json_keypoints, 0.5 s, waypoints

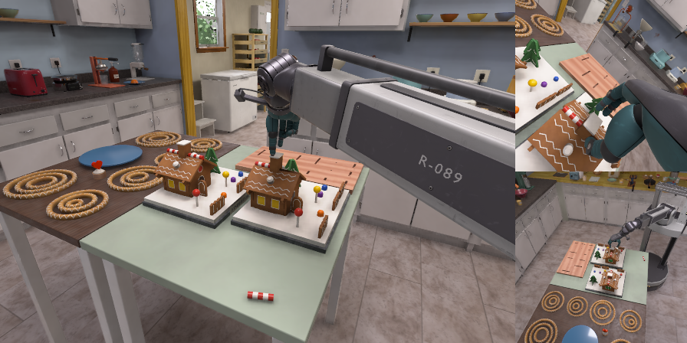R 691 -227 193, 6 -2 -100, 54 -84 4, 46, tips 15 16 122, 24 78 122, 7 78 123, -9 31 78, -18 32 70. Base. Camera 186 314 452, 66 -63 -41, -68 -73 1
{"arm": {"points": [684.2, -225.4, 312.6, 673.0, -199.3, 191.3, 708.9, -255.1, 194.2], "thumb": [15.3, 16.5, 121.8], "index": [23.7, 78.0, 122.5], "middle": [6.6, 77.8, 122.7], "ring": [-8.5, 30.9, 77.8], "little": [-18.1, 31.8, 69.6]}, "base": [0.0, 0.0, 0.000]}

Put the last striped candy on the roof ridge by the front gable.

{"arm": {"points": [659.3, -187.9, 309.7, 655.5, -181.5, 187.6, 697.9, -201.9, 194.5], "thumb": [15.3, 25.4, 121.9], "index": [23.8, 69.1, 122.5], "middle": [6.6, 68.1, 122.7], "ring": [-8.5, 30.8, 77.2], "little": [-18.0, 32.9, 70.9]}}
